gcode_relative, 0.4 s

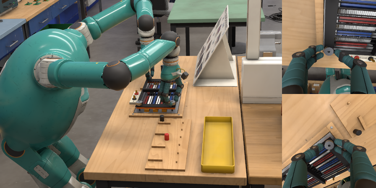R 518 -175 57, 0 0 -100, -65 -76 0, 28, tips 0 -23 145, 12 22 146, -12 22 147. L 411 102 57, 0 0 -100, -6 -100 0, 28, tips 0 23 145, 12 -22 147, -12 -22 146. Base. Camera 576 -1830 779, -10 92 -39, 100 8 -6

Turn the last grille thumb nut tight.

T1 G91 G1 X-0.1 Y-0.2 Z-0.3 A0.0 B0.0 C50.1 S28.1
T2 G91 G1 X0.8 Y0.0 Z0.8 A0.1 B0.0 C48.8 S27.7
